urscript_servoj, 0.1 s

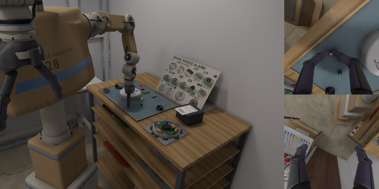R joints 151 41 -115 121 -84 47 73, 291 -287 464, 0 0 -100, 0 100 0, 126, tips 0 -74 146, 0 74 147. L joints 35 90 -103 111 -23 -19 34, 102 505 29, 0 0 -100, -44 90 0, 8, tips 0 11 146, 0 -14 146. Torso joints 677. Base. Camera 666 -553 707, -36 82 -45, 90 43 5
servoj([2.6278, 0.7100, -2.0007, 2.1078, -1.4657, 0.8129, 1.2677]) # right
rq_move(0) # right
set_thumb([0.000, -0.074, 0.146]) # right
set_index([0.000, 0.074, 0.147]) # right
servoj([0.6060, 1.5681, -1.8003, 1.9320, -0.3964, -0.3363, 0.5885]) # left
rq_move(239) # left
set_thumb([0.000, 0.011, 0.146]) # left
set_index([0.000, -0.014, 0.146]) # left
set_torso([0.677])
set_base([0.000, 0.000, 0.0000])

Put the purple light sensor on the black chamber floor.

servoj([2.6282, 0.7111, -2.0008, 2.1087, -1.4660, 0.8129, 1.2675]) # right
servoj([0.6361, 1.6412, -1.7562, 2.0124, -0.4777, -0.3374, 0.5978]) # left
rq_move(255) # left
set_thumb([0.000, -0.004, 0.139]) # left
set_index([0.000, 0.009, 0.135]) # left
set_base([0.000, 0.000, 0.0002])
